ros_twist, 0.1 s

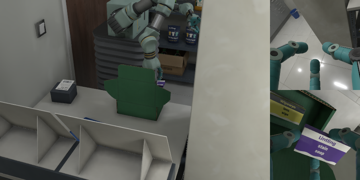R 327 -396 183, 16 1 -99, 99 1 16, 54, tips 0 -34 146, 30 17 146, -31 18 146. L 434 222 258, 58 -73 -35, -77 -63 4, 28, tips 0 23 147, 19 -11 146, -19 -11 146. Base. Camera 775 -1771 1051, -32 78 -54, 93 37 -1

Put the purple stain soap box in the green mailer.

right_twist: {linear: {x: -0.173, y: -0.029, z: -0.143}, angular: {x: -0.02, y: 0.38, z: 0.12}}
right_gripper: {position: 0.039}
right_thumb: {thumb_x: 0.000, thumb_y: 0.000, thumb_z: 0.000}
right_index: {index_x: 0.000, index_y: 0.000, index_z: 0.000}
right_middle: {middle_x: 0.000, middle_y: 0.000, middle_z: 0.000}
left_twist: {linear: {x: 0.000, y: 0.000, z: 0.000}, angular: {x: 0.00, y: 0.00, z: 0.00}}
left_gripper: {position: 0.029}
left_thumb: {thumb_x: 0.000, thumb_y: 0.000, thumb_z: 0.000}
left_index: {index_x: 0.000, index_y: 0.000, index_z: 0.000}
left_middle: {middle_x: 0.000, middle_y: 0.000, middle_z: 0.000}
cmd_vel: {linear: {x: 0.000, y: 0.000}, angular: {z: 0.00}}
